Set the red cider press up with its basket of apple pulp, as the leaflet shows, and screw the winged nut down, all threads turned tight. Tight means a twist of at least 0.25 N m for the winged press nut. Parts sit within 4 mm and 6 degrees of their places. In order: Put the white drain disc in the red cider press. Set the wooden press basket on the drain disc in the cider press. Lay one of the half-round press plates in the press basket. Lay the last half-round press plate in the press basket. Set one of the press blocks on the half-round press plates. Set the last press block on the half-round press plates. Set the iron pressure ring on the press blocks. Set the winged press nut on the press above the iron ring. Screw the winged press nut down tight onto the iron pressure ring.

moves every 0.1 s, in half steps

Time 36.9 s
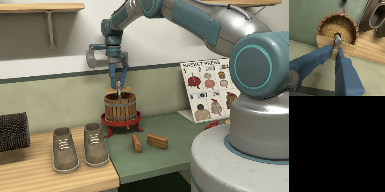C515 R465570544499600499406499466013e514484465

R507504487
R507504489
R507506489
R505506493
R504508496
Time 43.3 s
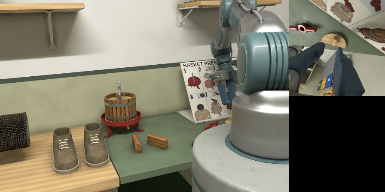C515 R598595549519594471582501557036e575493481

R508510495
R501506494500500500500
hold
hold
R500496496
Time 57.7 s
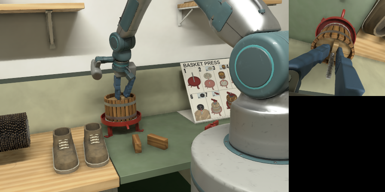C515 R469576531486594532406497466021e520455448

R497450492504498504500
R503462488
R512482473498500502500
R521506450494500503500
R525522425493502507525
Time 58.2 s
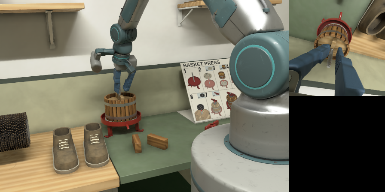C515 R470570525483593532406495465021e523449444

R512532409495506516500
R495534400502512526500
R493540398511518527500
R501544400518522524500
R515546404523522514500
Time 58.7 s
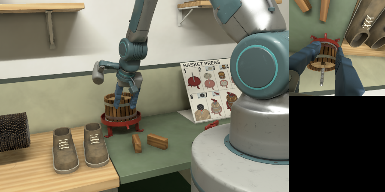C515 R471580501470587539406479475046e523444436

R530546415528522501500
R547546423529520491500
R564544428530516481500
R564536432524510478500
R548532437514502479500
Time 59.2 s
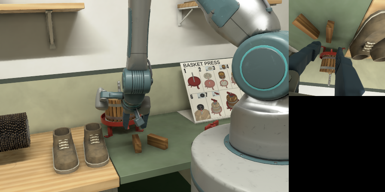C515 R481590483482577562402489485046e508449429

R527524449505498486500
R515516464499496490500
R508508479
R507504489
R503502494498500498500
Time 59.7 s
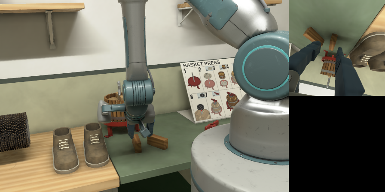C515 R486596474489576564401500483046e502452427

hold
R502498498500500500500
hold
hold
R501506508
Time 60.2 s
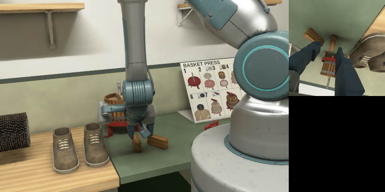C515 R486596473489577563401500483046e502452427

R500518518500498500500
R499532532
R499540538
R501538536
R503530528
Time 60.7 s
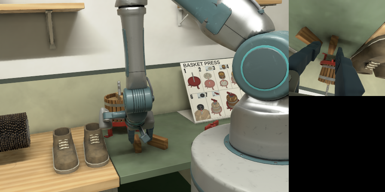C515 R486604481489577563402500482046e500460435

R504520520
R505514512
R503506506
hold
hold
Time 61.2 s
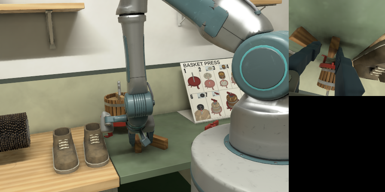C515 R486608484489577563402500482046e499464439

R504498498500500500460
R504498500500500500460
R504498500500500500460
R502496500500500500460
R502496498500500500477
hold
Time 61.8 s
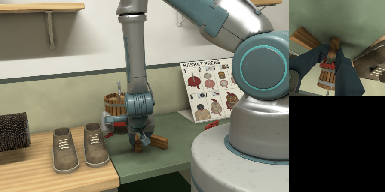C515 R486608484489577563402500482023e499464439

hold
hold
R498482502502500504500
R494462505505500506500
R487434511507500509500
R479412516509498511500
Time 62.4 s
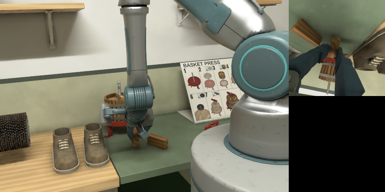C515 R484599486485574566402496482023e502459436

R480394522511498507500
R482386526512498501500
R485384530507496493500
R485390532501494486500
R474402545497492486500
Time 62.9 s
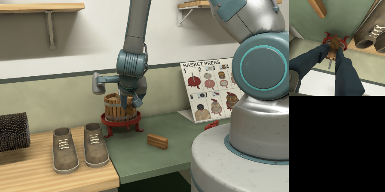C515 R479572493486571568402502478023e516440425

R457418558493490489500
R446442573491488495500
R445462583490486499500
R454486591492484501500
R462500590492486503500
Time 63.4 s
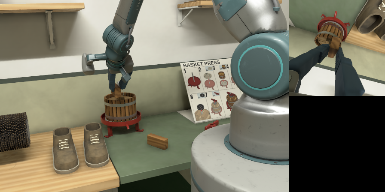C515 R466562513481577561406503467023e521439428

R475506581496492504500
R488502567
R498498546504500504500
R503498528
R505498514502502502500
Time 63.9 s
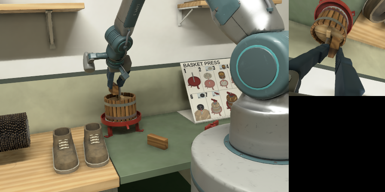C515 R463563527478577560406500466023e520445436

R505498508502502500500
hold
hold
hold
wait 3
R502500498
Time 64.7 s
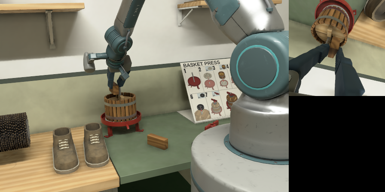C515 R463564528478576561406500466023e520446437

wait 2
R504496498
hold
R504498498
R506510499498498500500
R506524499496498500500
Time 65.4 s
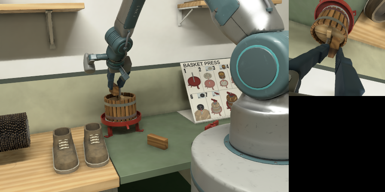C515 R463565528478577560406500466023e520446437

R506532501496498502500
R504532500
R504524498
R504516498
R504506498
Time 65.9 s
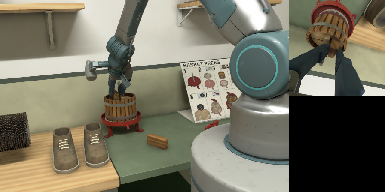C515 R463572528477578559406499465023e518450441

hold
hold
R504498498500500500510
R504498498500500500508
hold
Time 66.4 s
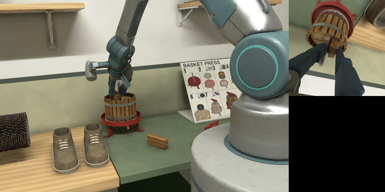C515 R463572528477578559406499465033e518450441

hold
hold
hold
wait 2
R501484492
R501470484502498502500
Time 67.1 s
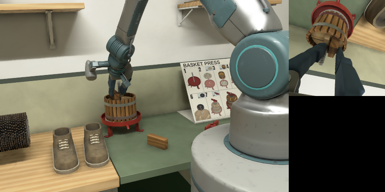C515 R463571528477578559406499465031e518450441

R500454476
R505450469504496502500
R518452458504494498500
R537462446503490494515
R557474445507486489500
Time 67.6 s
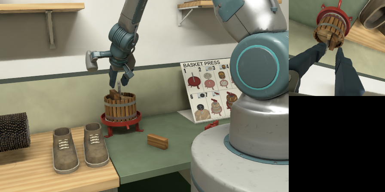C515 R467560518475576560409502459039e524440432

R571486447511482485500
R576506451510480483500
R574524453507478483500
R570546451503476484500
R568558450499474486500
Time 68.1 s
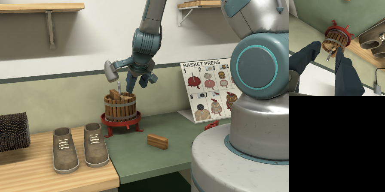C515 R485565505473575560420517443046e531435427

R563570442493474491500
R563574438487474493500
R564572432484476495500
R568566429480478500500
R572554431478484502500
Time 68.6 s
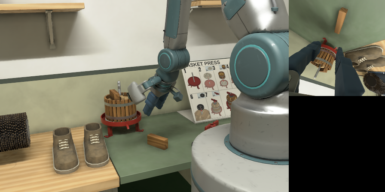C515 R501583490465583544434511426046e536438436

R577544441478492504500
R568538458482500502500
R556536471484506499500
R535530483490506497500
R517522490494502497500
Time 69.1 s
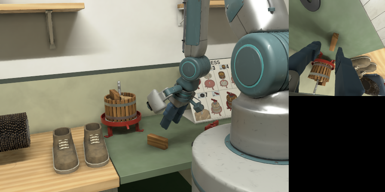C515 R515592481465588533433501426046e543442444

R505514493496500498500
R502508496
hold
hold
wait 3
R498498498
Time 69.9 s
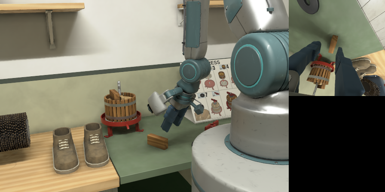C515 R515594481465588531433500426046e543443446

hold
hold
hold
R494508505
R489522509
R481538516
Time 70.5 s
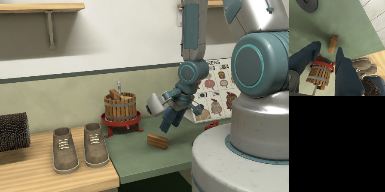C515 R513596482465588531433500426046e541445448

R478546520498500498500
R482546518
R487538515500500500500
R495526511
R497516508
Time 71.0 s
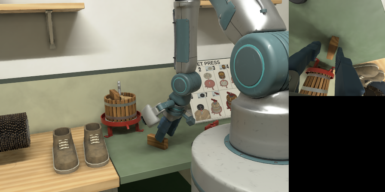C515 R509607487465589531433500426046e536455457

R498506504
hold
R502498498
R502498498500500500460
R502498498500500500460
R502498498500500500460
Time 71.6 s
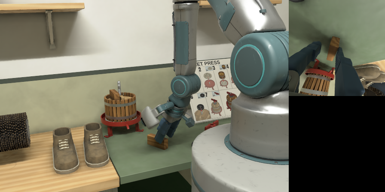C515 R509608487465589531433500426038e536456458

R502498498500500500462
hold
hold
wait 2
R498480504504500502500
R495460512508500503500
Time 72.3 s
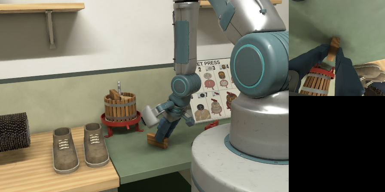C515 R509606488465588532433500426023e536456457

R492432525512500505500
R489410533517500507500
R486394543521500508500
R485390552523502508500
R475394559517506507500
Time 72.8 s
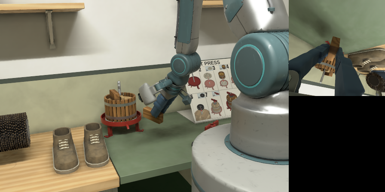C515 R505583499460580545432508427023e541442444

R464400564510512503500
R452410567500522500500
R444422567492530499500
R436442572484536497500
R431460575480540496500
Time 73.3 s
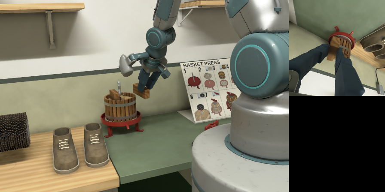C515 R492565516473583548417505444023e539435433

R430476571478542498500
R436484564482538498500
R447490555490526501500
R456492548498514502500
R471498535
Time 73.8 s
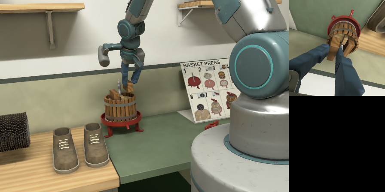C515 R477562531485589544406501466023e528444440

R484502520
R493506507502500502500
R498504500500500502500
R502502498
hold
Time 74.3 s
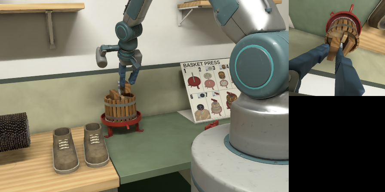C515 R475564533484588544406500466023e526446442

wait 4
R504496498
hold
hold
hold
R500512498500498502500
R498526498500498504500
R498536498500498504500
